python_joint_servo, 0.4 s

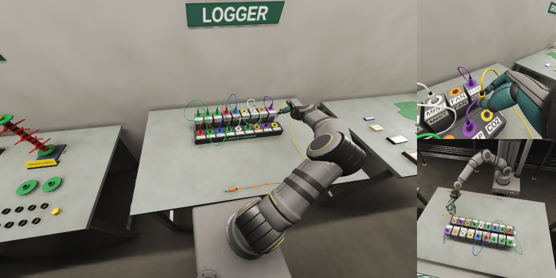R joints 67 47 35 76 19 18 4, 578 -357 1021, 56 39 -73, 55 -84 -3, 2, tips 13 30 105, 14 51 106, 6 38 53. Torso joints 577. Base. Camera 15 145 1545, 63 -10 -77, -16 -99 0
arm.servo_j([1.175, 0.826, 0.606, 1.325, 0.324, 0.316, 0.077])
arm.gripper.move(0.002)
arm.move_thumb(0.013, 0.030, 0.105)
arm.move_index(0.014, 0.051, 0.106)
arm.move_middle(0.006, 0.038, 0.053)
torso.move(0.577)
base.move(0.000, 0.000, 0.000)

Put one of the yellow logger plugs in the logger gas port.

arm.servo_j([1.188, 1.026, 0.669, 1.178, 0.291, 0.298, -0.035])
arm.gripper.move(0.000)
arm.move_thumb(0.015, 0.043, 0.101)
arm.move_index(0.016, 0.038, 0.102)
arm.move_middle(0.006, 0.038, 0.054)
